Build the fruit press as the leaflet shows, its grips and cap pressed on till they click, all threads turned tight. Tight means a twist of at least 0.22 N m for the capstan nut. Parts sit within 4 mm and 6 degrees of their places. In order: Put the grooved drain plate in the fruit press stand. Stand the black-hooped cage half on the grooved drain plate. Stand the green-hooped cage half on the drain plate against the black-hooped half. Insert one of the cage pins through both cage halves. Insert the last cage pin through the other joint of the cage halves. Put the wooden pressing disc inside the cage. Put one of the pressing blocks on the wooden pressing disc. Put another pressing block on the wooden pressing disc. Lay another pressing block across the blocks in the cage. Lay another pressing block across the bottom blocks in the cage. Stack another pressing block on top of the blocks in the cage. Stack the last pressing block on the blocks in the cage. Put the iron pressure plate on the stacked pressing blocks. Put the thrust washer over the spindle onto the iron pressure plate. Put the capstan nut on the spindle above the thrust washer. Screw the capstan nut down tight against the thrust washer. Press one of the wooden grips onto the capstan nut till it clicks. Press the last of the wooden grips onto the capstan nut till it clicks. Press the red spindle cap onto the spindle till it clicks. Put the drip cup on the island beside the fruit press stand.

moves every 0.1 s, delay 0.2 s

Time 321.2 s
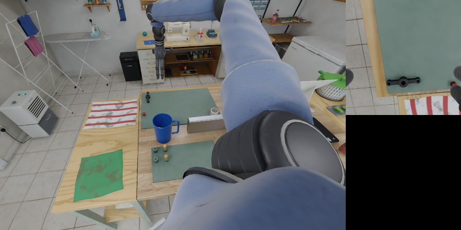C546 R477636490498600500497500400141t500417676i515581678m485581678e551526410 E453546

hold
R492507498500499500500
R481518498500497500500
R469531499500495499500
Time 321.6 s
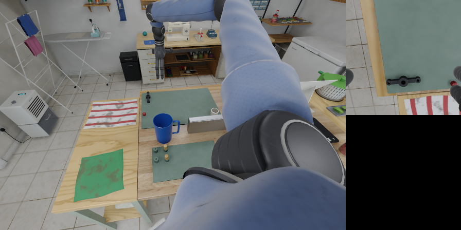C546 R478636491498600500497500400141t500417676i515581678m485581678e550527410 E453546

R463537500501495499500
R459543499501495500500
R461544499501494500500
R464548498501494500500e450532501
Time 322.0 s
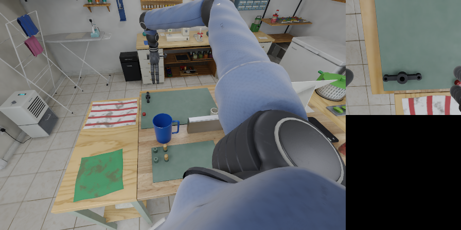C546 R464650491500600500504500400141t500417676i515581678m485581678e534535412 E453546

R469550498501495500500
R479550499e463543498
R488547499501498501500e475546498
R495536499501499501500e482535498
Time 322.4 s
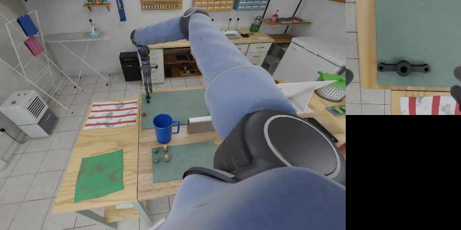C546 R450672491501600499511499401141t500417676i515581678m485581678e516549412 E453546

R499524498
R500511497
R500501498
hold
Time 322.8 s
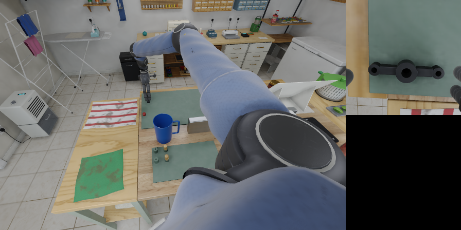C546 R448687491500600500512500401141t500417676i515581678m485581678e513557411 E453546

R501498498
hold
hold
R500498498
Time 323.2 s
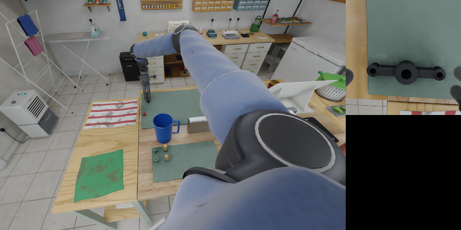C546 R448687491500600500512500401141t500417676i515581678m485581678e513557412 E453546

hold
R500498498
R500498498
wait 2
R500508497
R500517495
R500520495500499500500
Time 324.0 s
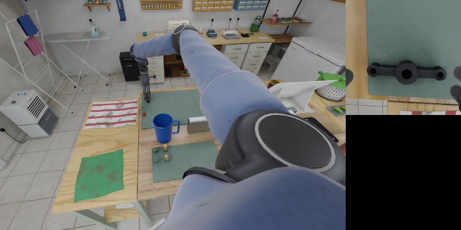C546 R447688491500600500512500401141t500417676i515581678m485581678e513558412 E453546

R500515497
R500508498500500500500
R501501498
hold
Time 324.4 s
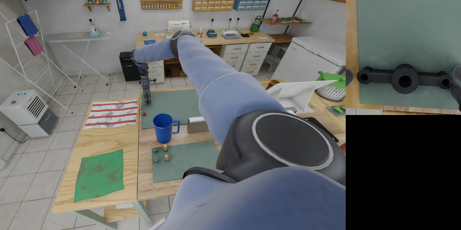C546 R447695491500600499513499401141t500417676i515581678m485581678e511563411 E453546

hold
Rt500506500i500496500m500496500
Rt500514500i500489500m500488500
Ri500488500m500488500
Rt500502500i500488500m500487500
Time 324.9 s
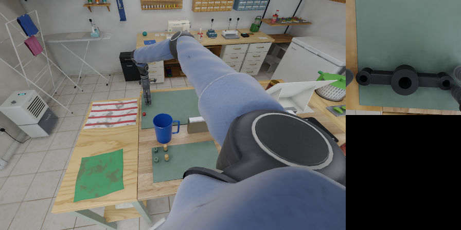C546 R447695491500600499513499401137t500421676i515580678m485580678e510563411 E453546

Rt500499501i500498501m500497501
Rt500511504i500491503m500491503
Rt500524503i500485503m500485503
Rt500525502i500482502m500482502
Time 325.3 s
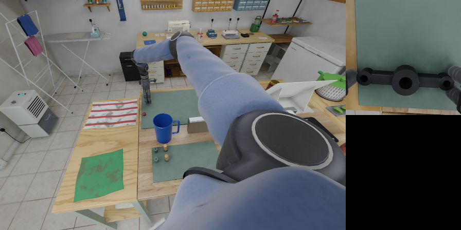C546 R447695491500600499513499401126t500424677i515573678m485573678e510563411 E453546

Rt500526500i500478501m500478501
Rm500477501
hold
hold
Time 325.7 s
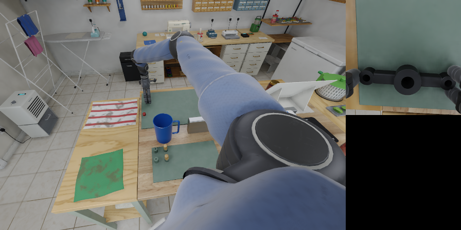C546 R447695491500600499513499401121t500429677i515572678m485572678e510563411 E453546

hold
R500490499
R500480499
R500468498
R501459497
R501451497
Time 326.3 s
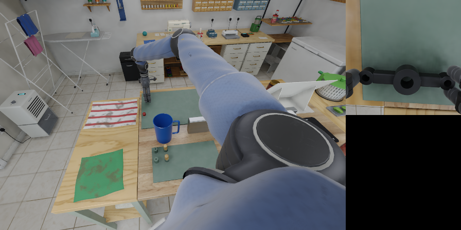C546 R448687490500600500513500401120t500428677i515571678m485571678e513558411 E453546

R501448498
R501447499
R500447499e494476498
R500447498e494474497
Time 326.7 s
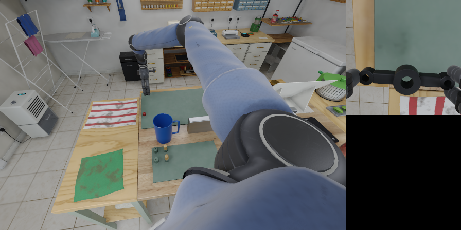C546 R448668491500600500513501401120t500428677i515571678m485571678e519547412 E453546

R500446498
R501446498
R501447498
R501450498
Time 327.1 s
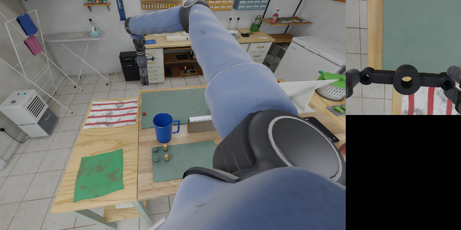C546 R447646491499600500513500401120t500428677i515571678m485571678e521533411 E453546

R500453498
R500462497
R500472497
R500486498
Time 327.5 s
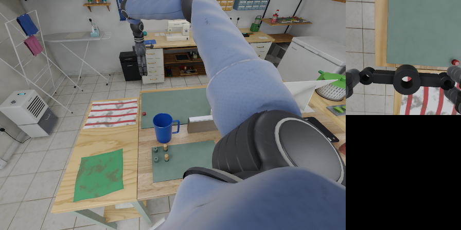C546 R448627491499600500513500401120t500428677i515571678m485571678e522524410 E453546

hold
hold
hold
hold
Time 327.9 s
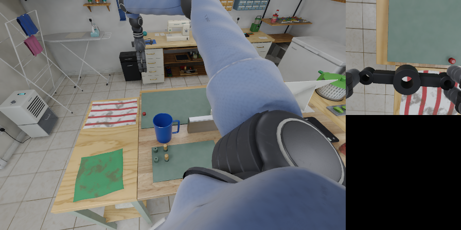C546 R447624491500600500513500401120t500428677i515571678m485571678e521523409 E453546

hold
R500496496
hold
hold
hold
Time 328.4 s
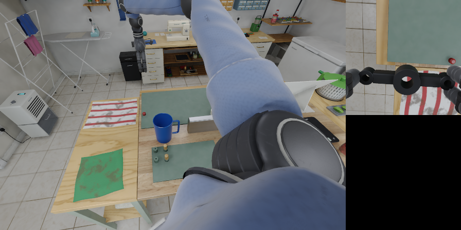C546 R447624490500600500513500401120t500428677i515571678m485571678e521523409 E453546

B500500498
B500500489
B500500476
B500500464
B500500453
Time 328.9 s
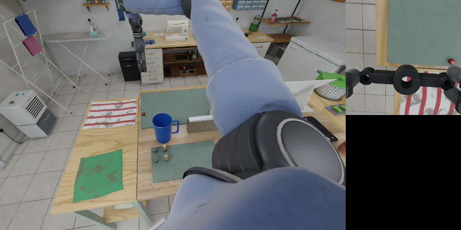C546 R448624490500600500513500401120t500428677i515571678m485571678e524523409 E453546

B499499442
B499499434
B499500428
B499500423
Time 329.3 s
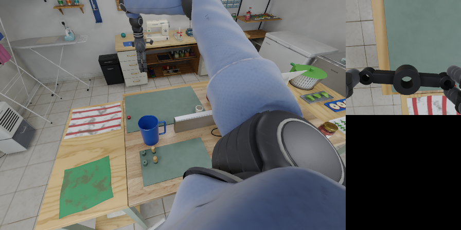C546 R448624490500600500513500401120t500428677i515571678m485571678e527523409 E453546

B499499422
B499499421
B499500423
B499500429
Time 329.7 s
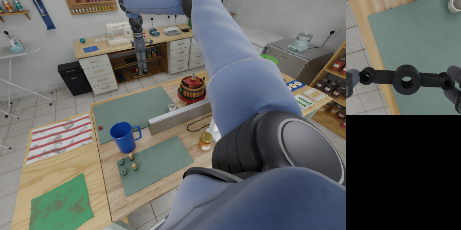C546 R448624490500600500513500401120t500428677i515571678m485571678e522523409 E453546

B500499435
B500499445
B499500455
B499500466
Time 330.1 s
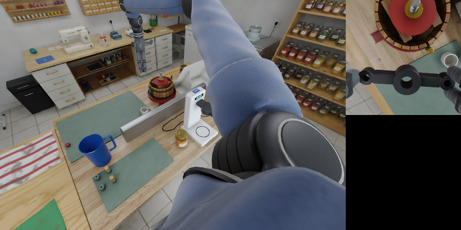C546 R447624490499600500513500401120t500428677i515571678m485571678e524523409 E453546

B500500479
hold
hold
hold
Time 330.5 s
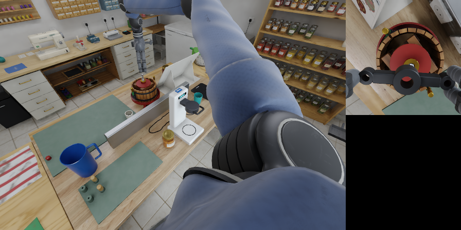C546 R447624490499600500513500401120t500428677i515571678m485571678e520523409 E453546

hold
hold
R501497497
R493502497500504500500
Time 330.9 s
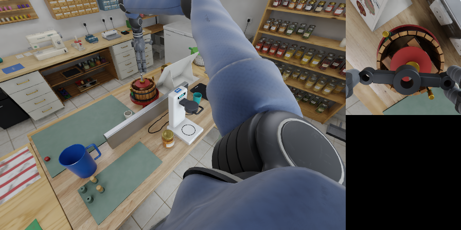C546 R447624490500600500513500401120t500428677i515571678m485571678e522523409 E453546

R485507497500508500500
R480511497500510500500e469511498
R480512497500510500500e468509497
R483509497500509500500e471511497
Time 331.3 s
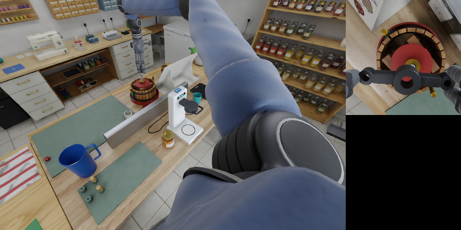C546 R443627490500600499506499400120t500428677i515571678m485571678e515525409 E453546

R488506497500507500500e477511497
R496502497500504500500
R500499498
hold
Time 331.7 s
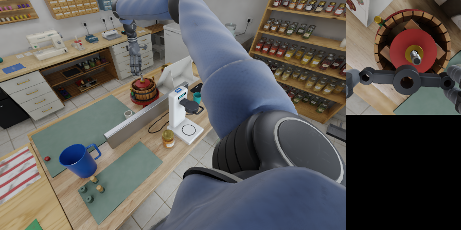C546 R437631490500600499494499400120t500428677i515571678m485571678e509526408 E453546

hold
hold
hold
R501497498
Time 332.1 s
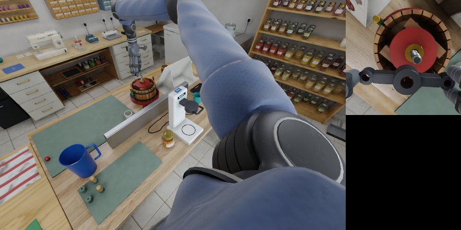C546 R437632490500600499493499400120t500428677i515571678m485571678e508527408 E453546

R502497498
hold
hold
hold
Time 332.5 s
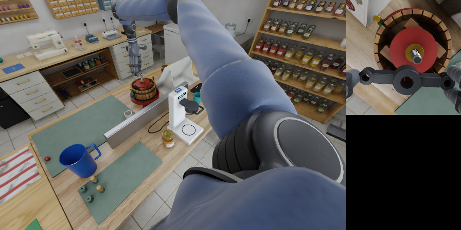C546 R437632490500600499493499400120t500428677i515571678m485571678e509527408 E453546

R507499492501500500500
R513500487501500499500
R516500487501500499500
R511499488
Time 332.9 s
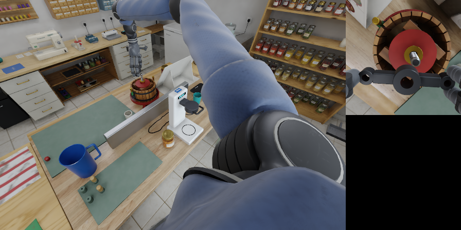C546 R440632488501600500493500400120t500428677i515571678m485571678e515526409 E453546

R506499492
hold
R500502498
R500506498
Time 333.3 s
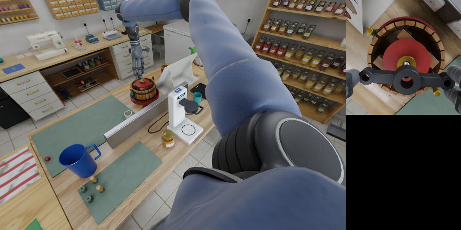C546 R442633486501600501493501400120t500428677i515571678m485571678e519525410 E453546

R501508498
R501509498
R501513498
R500517497
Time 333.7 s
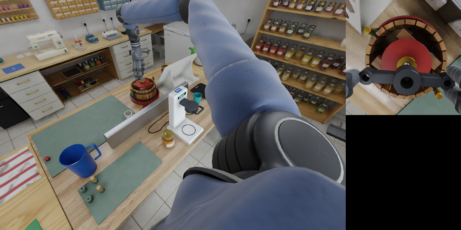C546 R443638486501600500493500400120t500428677i515571678m485571678e519528410 E453546

R500515497
R500511498500504500500
R501505498500522500500
R502501497501541501500
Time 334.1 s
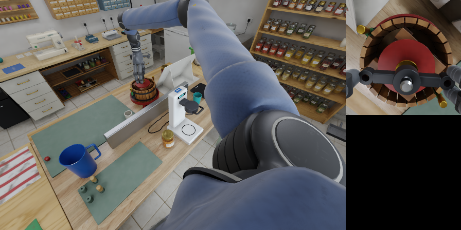C546 R443644486501600500491500400120t500428677i515571678m485571678e518532410 E453546

R503501497501550501500e499515502
R503501497501552500500
R502501496501553500500
R501501496501552500500
